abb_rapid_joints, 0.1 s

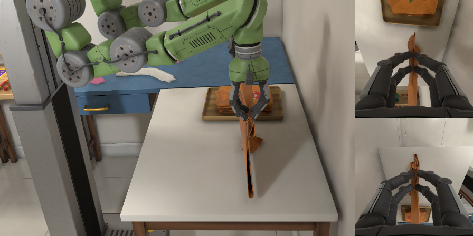R joints 14 13 82 21 117 152 -78, 567 -317 1056, 2 0 -100, -100 -1 -2, 2, tips 18 -5 146, 18 13 146, -18 8 147, -18 -8 147. L joints -18 15 79 21 117 152 -45, 564 39 1055, 2 0 -100, 100 1 2, 0, tips 18 5 147, 18 -12 147, -18 -10 148, -18 7 147. Torso joints 738. Base. Camera 532 -1261 1562, -14 87 -48, 99 10 -9
T_ROB_R: MoveAbsJ [14.0,12.9,81.5,21.3,116.5,152.4,-78.3], vmax, fine, tool0;
T_ROB_R: g_MoveTo 1.7;
T_ROB_R: Set_thumb [18.1,-5.2,146.4];
T_ROB_R: Set_index [18.4,12.6,146.2];
T_ROB_R: Set_middle [-18.4,8.4,146.5];
T_ROB_R: Set_ring [-18.4,-8.0,147.0];
T_ROB_L: MoveAbsJ [-18.3,15.3,78.9,21.1,116.6,151.6,-44.7], vmax, fine, tool0;
T_ROB_L: g_MoveTo 0.2;
T_ROB_L: Set_thumb [18.2,4.6,146.9];
T_ROB_L: Set_index [18.4,-11.7,147.3];
T_ROB_L: Set_middle [-18.4,-9.6,147.8];
T_ROB_L: Set_ring [-18.4,6.6,147.5];
Set_torso [738.3];
Set_base [0.0,0.0,0.0];

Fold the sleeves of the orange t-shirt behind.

T_ROB_R: MoveAbsJ [14.4,7.3,86.5,20.2,119.7,148.5,-75.5], vmax, fine, tool0;
T_ROB_R: g_MoveTo 0.0;
T_ROB_R: Set_thumb [18.2,18.4,132.5];
T_ROB_R: Set_index [18.4,-21.0,126.8];
T_ROB_R: Set_middle [-18.4,-25.0,125.7];
T_ROB_R: Set_ring [-18.4,25.7,125.2];
T_ROB_L: MoveAbsJ [-18.8,9.7,81.6,23.8,116.6,151.6,-44.1], vmax, fine, tool0;
T_ROB_L: g_MoveTo 0.0;
T_ROB_L: Set_thumb [18.3,-19.8,132.6];
T_ROB_L: Set_index [18.4,24.5,125.4];
T_ROB_L: Set_middle [-18.4,26.1,124.1];
T_ROB_L: Set_ring [-18.4,-28.1,123.8];
Set_torso [735.3];
